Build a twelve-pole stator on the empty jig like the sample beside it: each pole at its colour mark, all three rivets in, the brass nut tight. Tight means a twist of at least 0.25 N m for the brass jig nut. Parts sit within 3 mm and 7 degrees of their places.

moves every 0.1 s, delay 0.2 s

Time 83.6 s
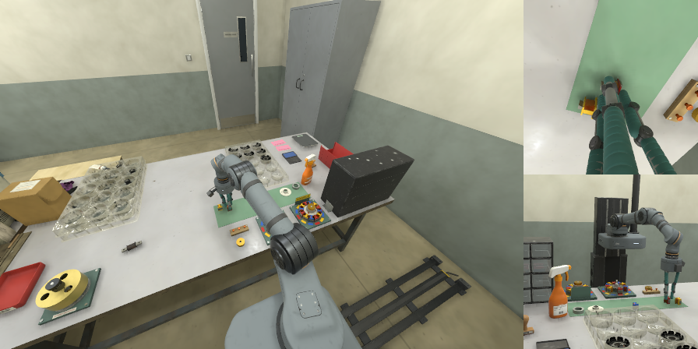C539 R451692416500600500600500493023e481598369

R501482499500501500500
R506471496500505500500
R514466492500512500500
R528475484499524500500
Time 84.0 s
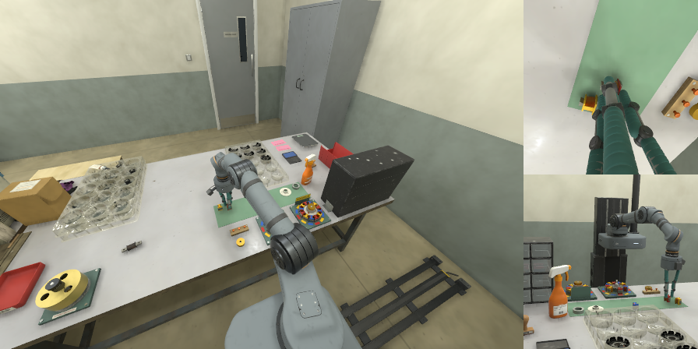C539 R452686416500600501600500491023e482592367

R540490476499534500500
R546499473499538500500
R547501472499540500500e536473486
R546501471499540500500e535478486
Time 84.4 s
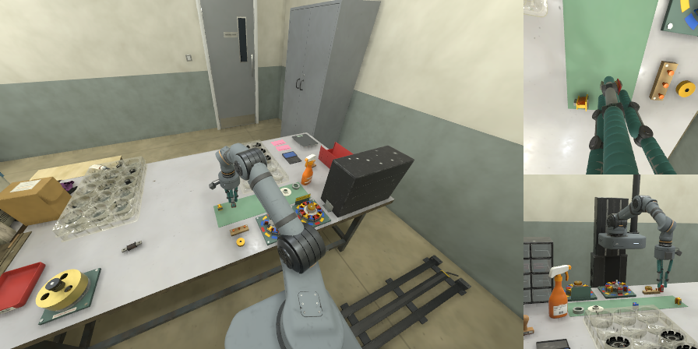C539 R462678410500600501592501461023e491580364

R546501471499540499500
R546502472499540499500
R546502472499539500500
R544502473499538500500
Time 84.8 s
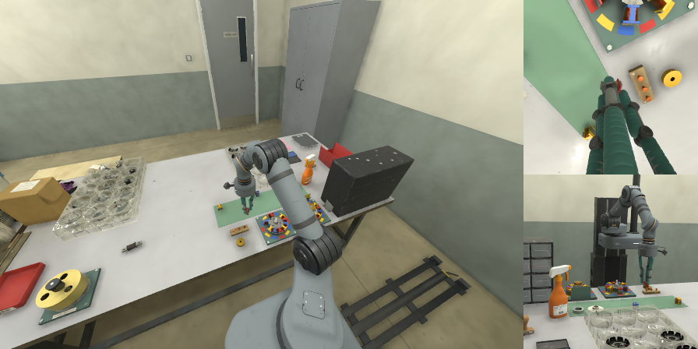C539 R482679397499600501554501416023e505569357

R541501476499535500500
R531501481499528499500
R521501487499519499500
R510500493499509499500
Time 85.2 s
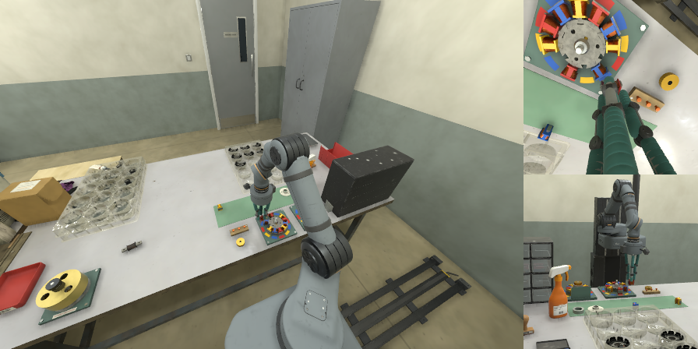C539 R500680386499600501502501400023e518562351

R503500498499503500500
hold
hold
R499504500500499500500
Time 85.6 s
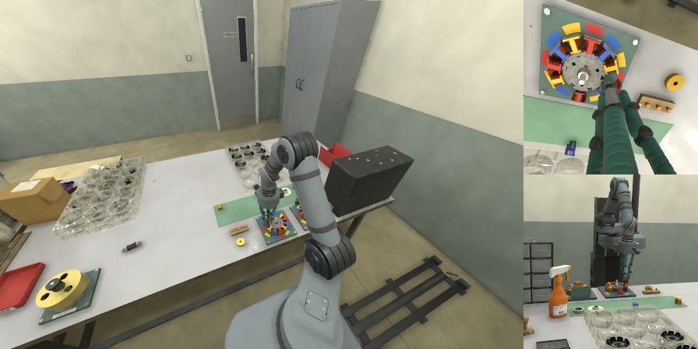C539 R506680382500600500484500401023e521560350

R499507499
R499510500
R500510500
R501509500
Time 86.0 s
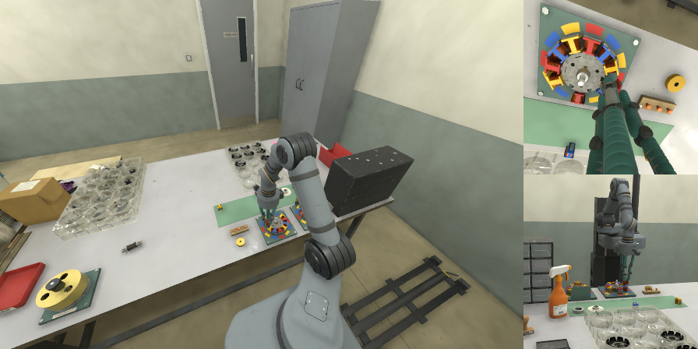C539 R506682382500600500484500401023e521561350

R500507500
R500508500500500501500
R500508500
R501505500
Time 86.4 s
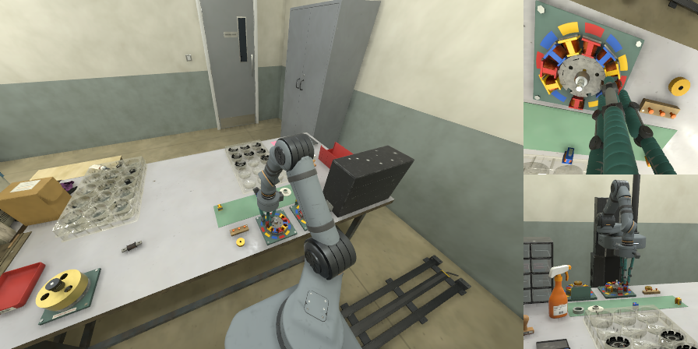C539 R506686382500600500485500401023e520563352

hold
R500500500
hold
R500500500500500500510
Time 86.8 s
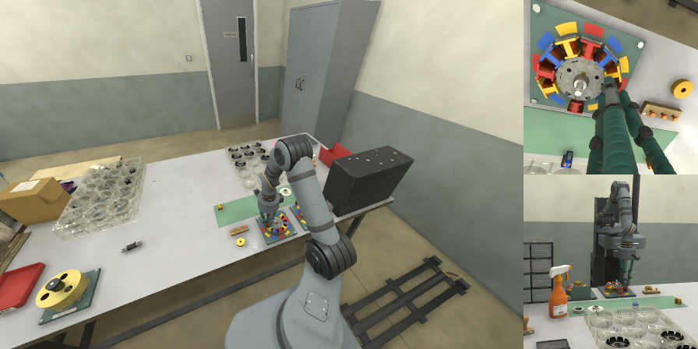C539 R506688382499600500485500401023e520565354

R500500500500500500508
hold
hold
R499500501
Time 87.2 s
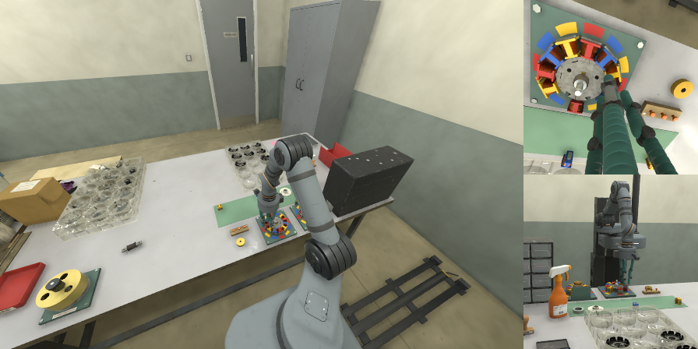C539 R506688382499600500485500401031e520565354

R496495505500499500500
R491490511500497500505
R482492522501494500500
R472497533502492500500
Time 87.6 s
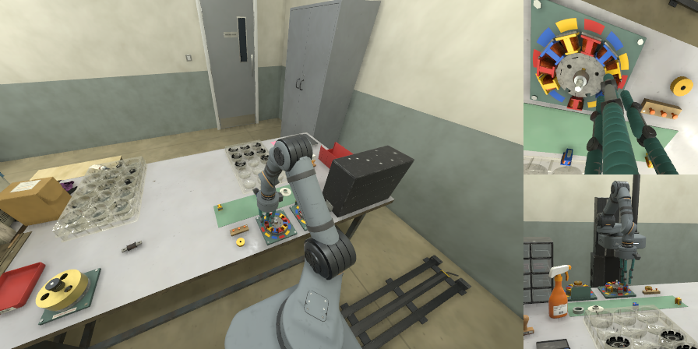C539 R505686384499600500486500401031e519565354

R466501540502491500500
R464503542502490500500
R464504542502490500500
R464503542502490500500
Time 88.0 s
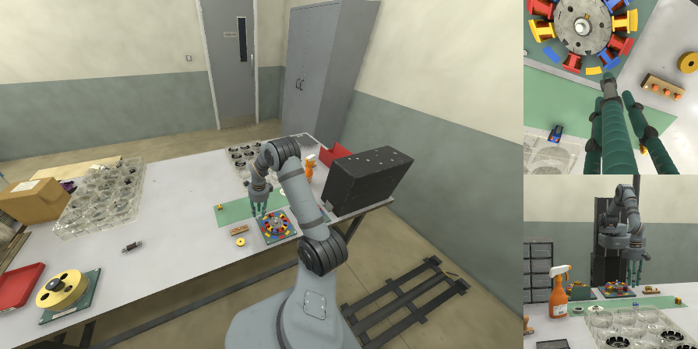C539 R493685398499600502498502400036e513569358

R464503543503490500500
R464503543503490501500
R465503542503491501500
R468503540503491500500
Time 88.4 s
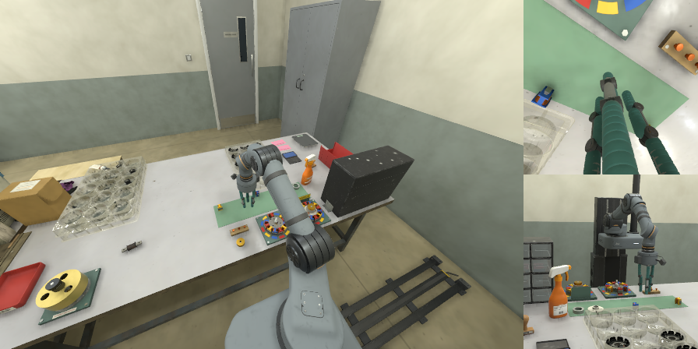C539 R478686416499600503513503401036e502581367

R474502532503493500500
R482501522503495500500
R492500512
hold
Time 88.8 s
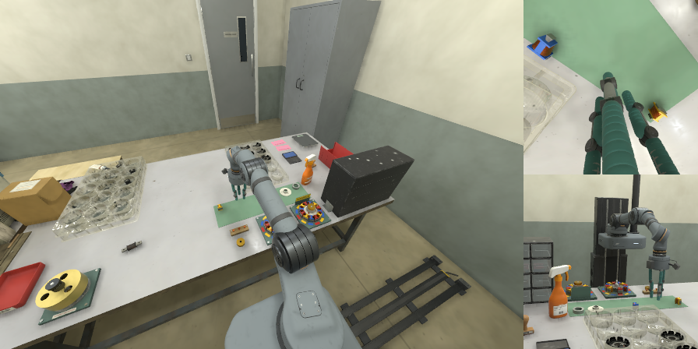C539 R466687430498600505524505403036e491598374

hold
hold
B500499500
B500491500
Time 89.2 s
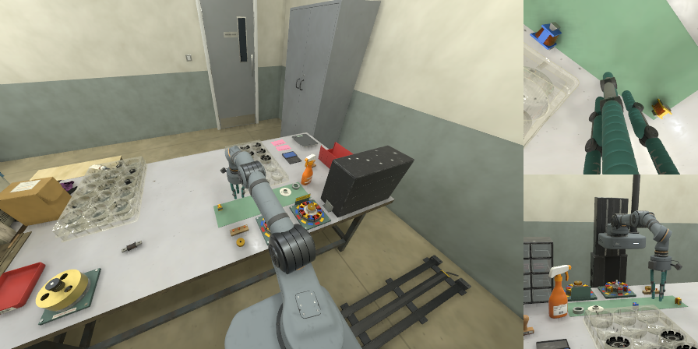C539 R465687433498600507525507403036e489602375

B500476500
B500460500
B500450500
B500448500
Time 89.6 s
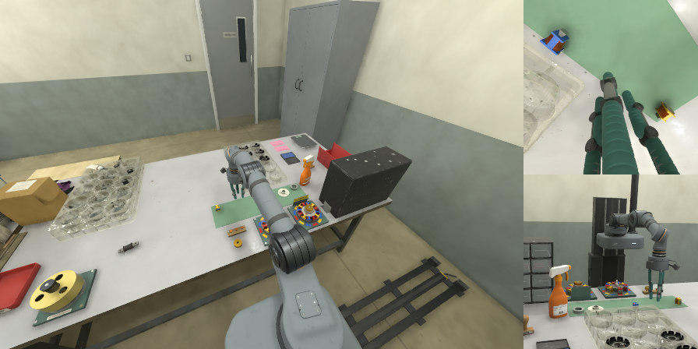C539 R465687433499600507525507404036e488602374

B500453500
B500466500
B500482500
R497500499500500500500
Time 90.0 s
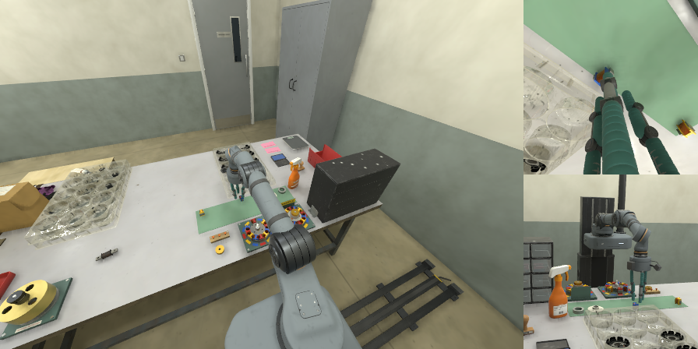C539 R465687433498600507525507403036e486602374

hold
hold
hold
hold
